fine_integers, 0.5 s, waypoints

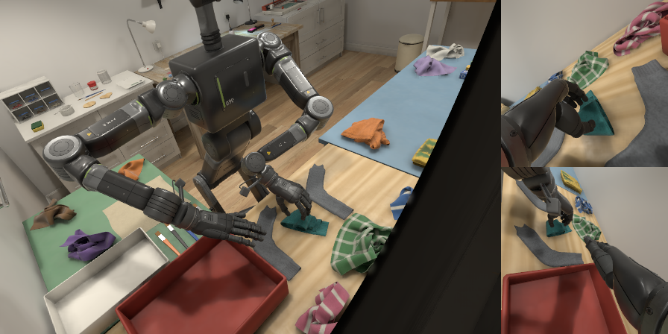R 371 -360 959, 4 4 -100, 64 77 5, 28, tips 56 104 74, 26 141 100, 4 153 102, -17 145 97, -40 123 85. L 399 -113 861, 19 6 -98, -94 -28 -20, 42, tips 15 -18 124, 21 -76 125, 4 -75 125, -13 -75 122, -27 -78 109. Base. Camera 843 -561 1619, -63 44 -64, 68 72 -17
37072,-36009,95870,10606,29292,767,2820,5592,10387,7441,2614,14091,10027,448,15324,10198,-1742,14452,9724,-3994,12309,8478,39932,-11311,86074,-23832,17790,-1793,4179,1527,-1849,12410,2115,-7553,12515,412,-7503,12496,-1271,-7549,12194,-2737,-7762,10900,0,0,0

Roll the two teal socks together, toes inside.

37059,-36002,95857,10607,29292,767,2906,5661,10350,7428,2647,14385,9602,442,15334,10188,-1739,14452,9722,-3993,12215,8572,38124,-12357,84474,-22349,17395,-3200,4562,1528,-1653,12410,2115,-7750,12515,412,-7700,12496,-1271,-7747,12195,-2738,-7960,10901,21,-14,0
